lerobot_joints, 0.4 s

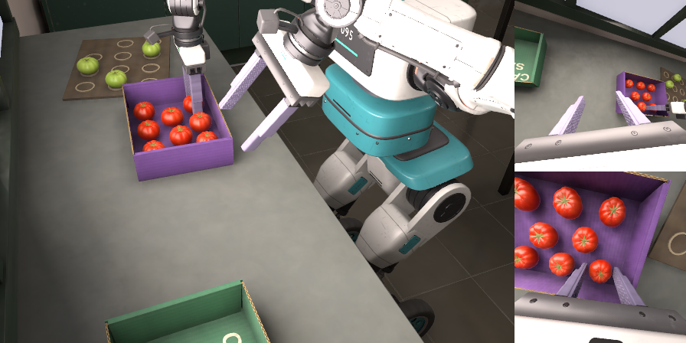R joints 117 40 -113 103 -71 80 62, 451 -182 23, 0 1 -100, -7 -100 -1, 62. L joints 142 61 -111 109 -66 73 59, 481 222 224, 46 -32 -83, 10 -91 41, 75. Torso joints 215. Base. Camera 714 852 673, -30 -71 -63, -92 39 0
{"right_j1.pos": 116.7, "right_j2.pos": 39.8, "right_j3.pos": -113.0, "right_j4.pos": 103.4, "right_j5.pos": -71.2, "right_j6.pos": 80.3, "right_j7.pos": 61.8, "right_grip.pos": 49, "left_j1.pos": 142.2, "left_j2.pos": 61.2, "left_j3.pos": -111.3, "left_j4.pos": 109.0, "left_j5.pos": -66.3, "left_j6.pos": 72.6, "left_j7.pos": 59.4, "left_grip.pos": 59, "t1.pos": 214.9, "forward.pos": 0.0, "left.pos": 0.0, "turn_left.pos": 0.0}

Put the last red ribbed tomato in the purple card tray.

{"right_j1.pos": 119.2, "right_j2.pos": 39.7, "right_j3.pos": -111.0, "right_j4.pos": 101.9, "right_j5.pos": -68.5, "right_j6.pos": 84.1, "right_j7.pos": 60.9, "right_grip.pos": 49, "left_j1.pos": 142.2, "left_j2.pos": 61.2, "left_j3.pos": -111.3, "left_j4.pos": 109.0, "left_j5.pos": -66.3, "left_j6.pos": 72.6, "left_j7.pos": 59.4, "left_grip.pos": 59, "t1.pos": 215.0, "forward.pos": 0.0, "left.pos": 0.0, "turn_left.pos": 0.0}
